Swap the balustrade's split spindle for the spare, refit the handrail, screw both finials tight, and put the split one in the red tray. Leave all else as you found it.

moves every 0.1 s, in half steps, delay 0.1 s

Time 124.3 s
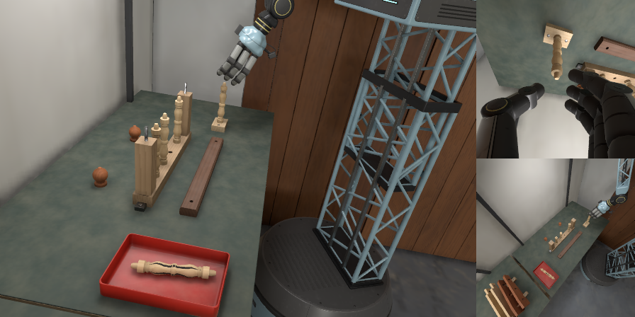C529 R504590559451587494511500401036t500469675i530529678m500529678r470529678e500423543

R497552497t500504500i500498500m500498500r500498500
R497538497501500502500t500500501i500501500m500499500r500500501
R499518498t500503500i500499500m500498500r500498500
Rt500499500m500501500r500500499
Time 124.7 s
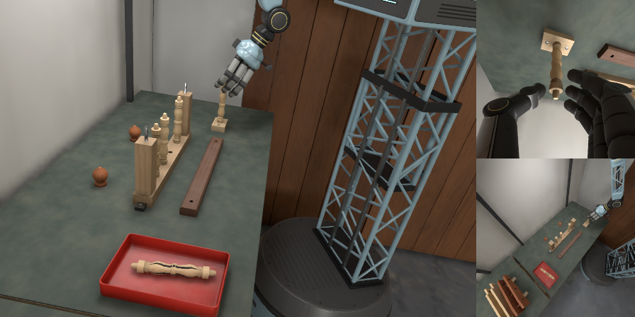C529 R503601558450587494512500401033t500471676i530528678m500527678r470528678e495435543

R500500500m500501500r500500499
Rt500503500i500498500m500497500r500496500
Rt500505500i500496500m500495500r500496501
Ri500496500m500495500
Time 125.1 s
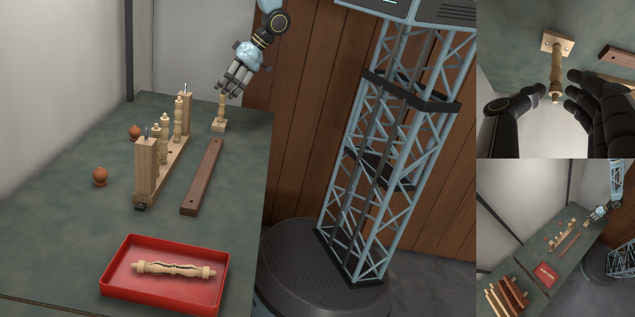C529 R503602558450586494512500401028t500473676i530526678m500525678r470525678e495436543

Rt500505500i500496500m500495500r500495500
Rt500505500i500496500m500495500r500494500
Rt500505500i500496500m500495500r500494500
Rt500499500i500496500m500500499r500495500
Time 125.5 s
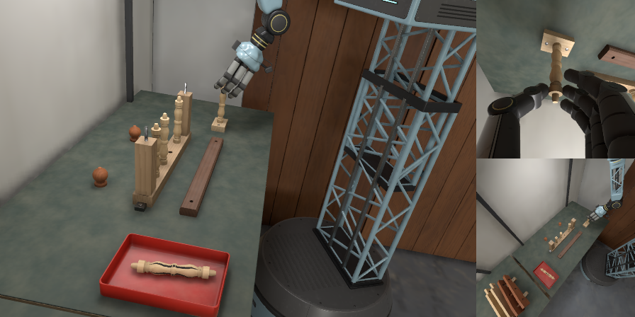C529 R503602558450586494512500401021t500477676i530522678m500521678r470520678e495436543

Ri500496501r500494500
Ri500496501r500494500
Ri500495500r500494500
Ri500494500m500501501r500494500
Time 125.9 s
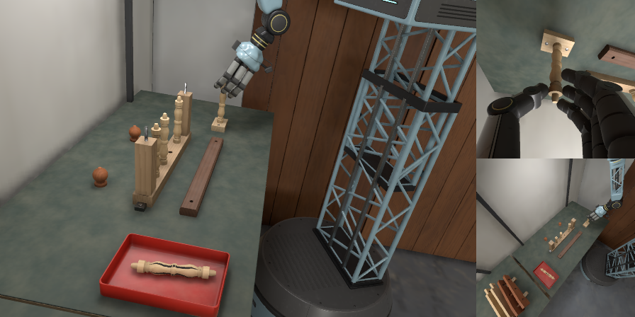C529 R503602558450586494512500401023t500476676i530516679m500522678r470512678e495436543

Ri500494500r500495500
Ri500494500
Ri500497500m500499500r500499500
Rt500504499i500498499m500497499r500498499
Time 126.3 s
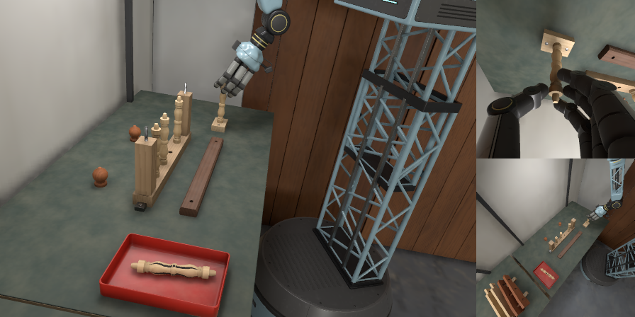C529 R503602558450586494512500401022t500476676i530509678m500522678r470507678e495436543

Rt500501500i500498500r500499500
Rt500505500i500497500m500495500
Rt500502500i500499500m500498500r500499500
Rt500504499i500498499m500497499r500497499
Rt500506497i500498498m500496498r500497498
hold
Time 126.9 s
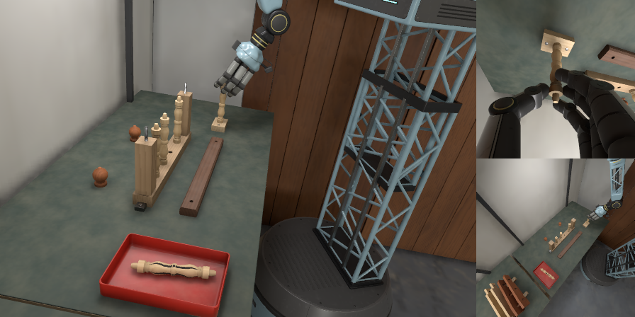C529 R503601558450586494512500401020t500478676i530507678m500521679r470505678e495436543

Rt500506498i500497499m500494498r500497499
Rm500493498
hold
hold
R500486500e508482506
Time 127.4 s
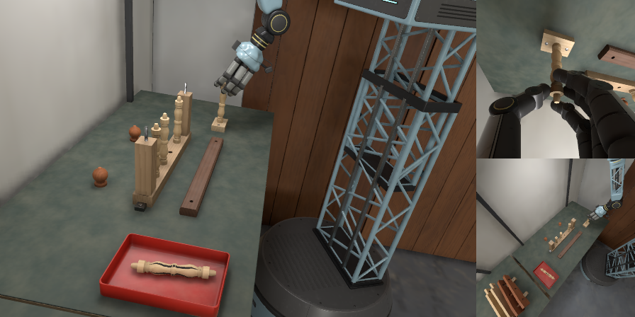C529 R503602558450586494512500401019t500479675i530504676m500522678r470502676e495436543

R500470500
R500448500
R500430497
R490416482500498500500
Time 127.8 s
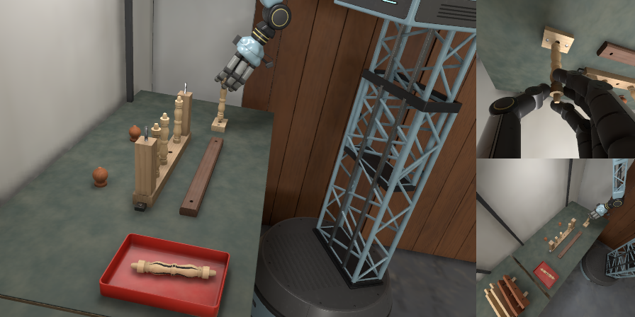C529 R503595558450586494511500401019t500480675i530503676m500522678r470502676e498429543

R481412464500496500500
R466436434500492500500
R456470409500490500500
R451492395500488500500
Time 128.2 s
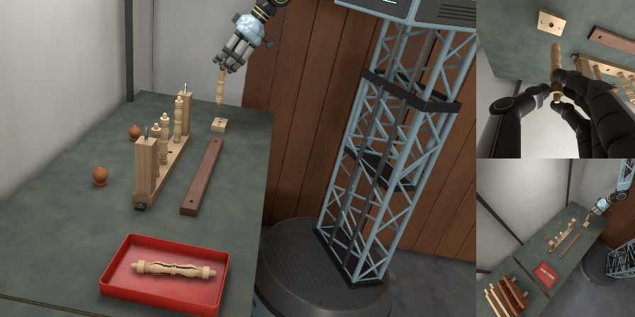C529 R498578548450586492516500401019t500480675i530503676m500522678r470502676e507407529

R458498390500490500500
R469498385500492500500e509488414
R478498380500492500500e512490412
R483500379500492500500
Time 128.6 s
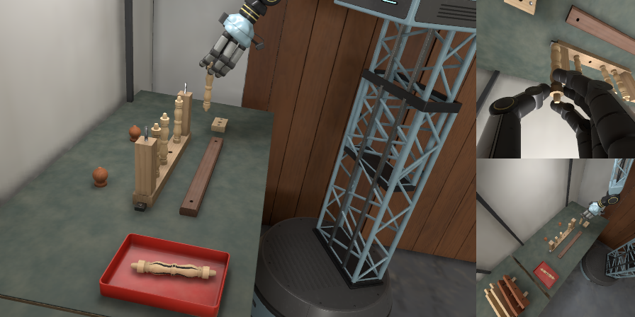C529 R490577523451587489523500403019t500480675i530503676m500522678r470502676e510404510

R483500379498494501500
R481500380498494501500
R479502384500494500500
R457518411500494500500
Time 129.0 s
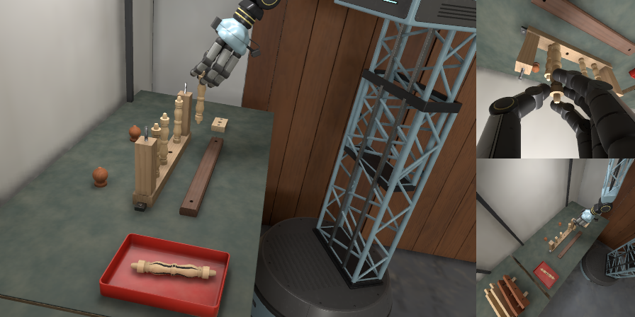C529 R487577500451586486527500404019t500480675i530503676m500522678r470502676e513404494

R433536441
R425546479
R436546501e464544517
R461538506
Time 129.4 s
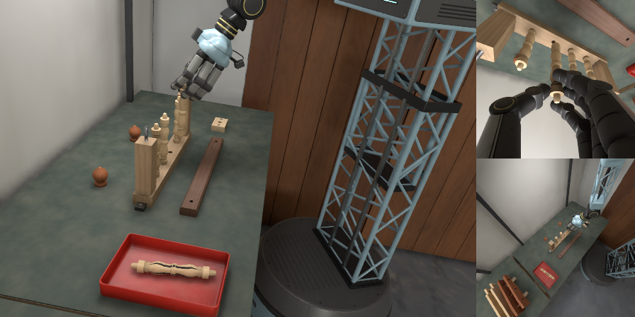C529 R474584486452587485530500404019t500480675i530503676m500522678r470502676e512410485

R484530506
R496518501
hold
hold
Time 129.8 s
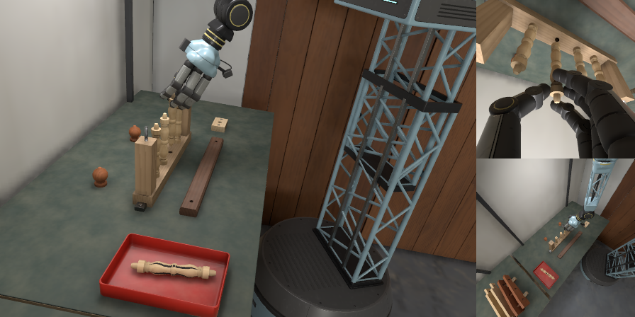C529 R469591487452586485530500404019t500480675i530503676m500522678r470502676e507417486

hold
R502512499
R502524496
R502528496
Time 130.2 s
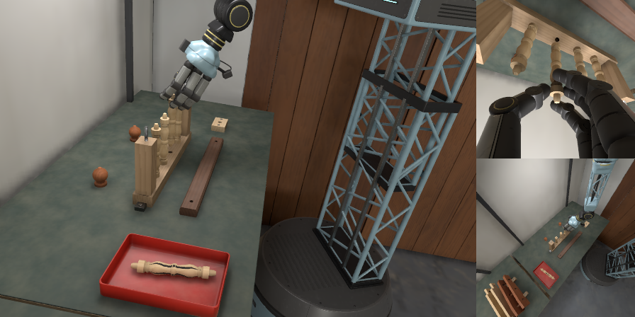C529 R469592487452586485530500404019t500480675i530503676m500522678r470502676e507418486

R502526499
R501522504
R498518507
R498512504
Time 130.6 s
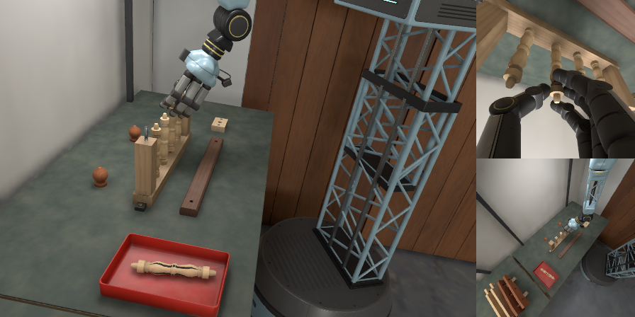C529 R469598486452586485530500404019t500480675i530503676m500522678r470502676e504423485

hold
hold
Rt500503499m500494498
Rt500501500m500498500
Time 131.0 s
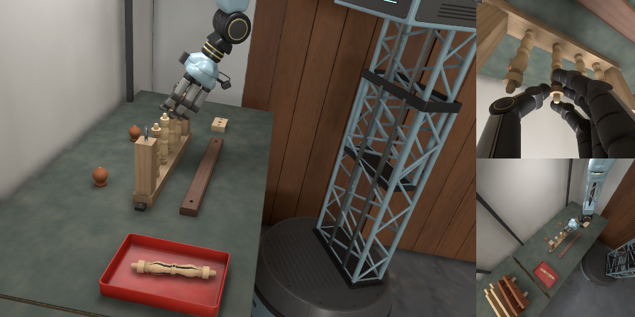C529 R469599487452586485530500404019t500479675i530503676m500522678r470502676e504425485

Rt500499500m500501500
Ri500501500r500501500
Rt500499500i500502500m500501500r500502500
Rt500499500m500501500
Rt500497500i500504500m500503500r500504500
Rt500493500i500510501m500506500r500510501
Rt500490500i500517501m500509499r500517501
Ri500518501m500506499r500519501
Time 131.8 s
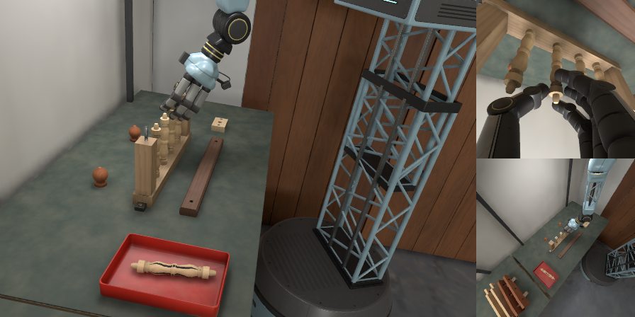C529 R469599487452586485530500404028t500475676i530508676m500526679r470507676e504425485

Ri500513501m500502500r500515501
Rt500499500m500499500r500509501
R500498500t500501500i500503500m500498500
R500486500t500502500i500502500m500497500
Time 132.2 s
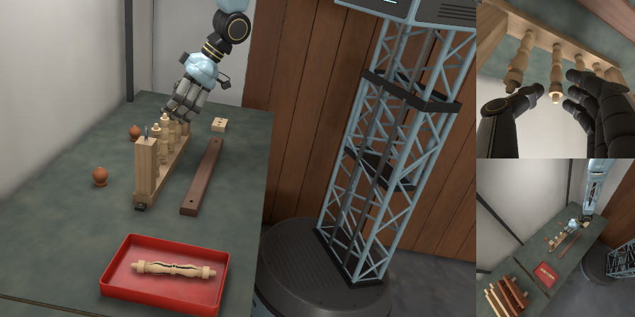C529 R469599487452586485530500404040t500468676i530526678m500532678r470525678e504425485

R500470500t500502500m500497500
R501446502499502498500m500497500
R504430499496508495500t500499500i500502500m500501500r500503500
R515434493488528486500m500501500
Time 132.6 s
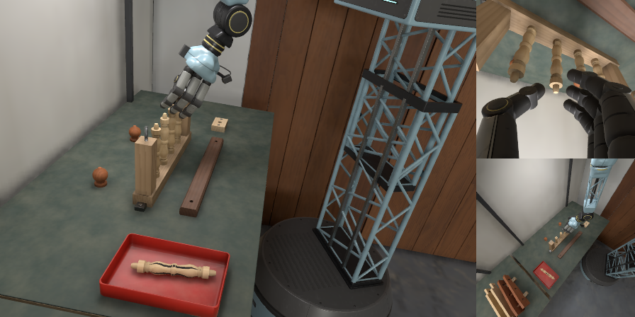C529 R469591487452587485528499404035t500470676i530527678m500528678r470527678e509414487

R525450487481550477500t500498500i500502500m500502500
R531472484474566472500t500497500i500503500m500502500r500502500
R534490482473572471500t500498500
R536500481477576469500t500497500i500504500m500503500r500503500
